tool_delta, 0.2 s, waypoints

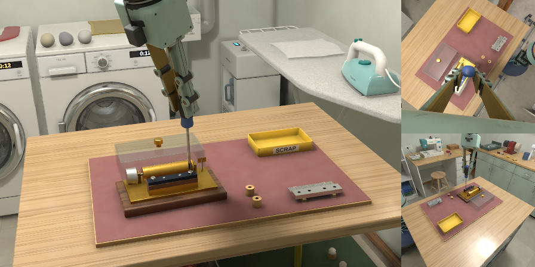R -50 404 1059, 22 95 24, 65 4 -76, 30. Camera 652, -1 41 91, 100 3 0

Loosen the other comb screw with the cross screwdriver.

R499500503497500507471
